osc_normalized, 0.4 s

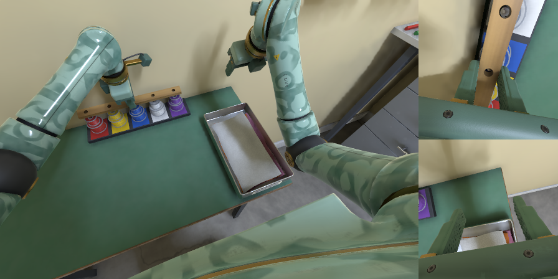R 562 -276 170, 50 -1 -86, -1 -100 0, 65. L 625 63 97, 25 0 -97, -97 0 -25, 25. Base. Head -20 57. Camera 145 -24 524, 51 -19 -84, -35 -94 0

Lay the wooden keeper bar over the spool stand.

[0.000, 0.000, 0.000, 0.000, 0.000, 0.000, -0.18, 0.001, 0.002, -0.029, 0.000, 0.000, 0.000, 1.00, 0.000, 0.000, 0.000, 0.000, 0.000]
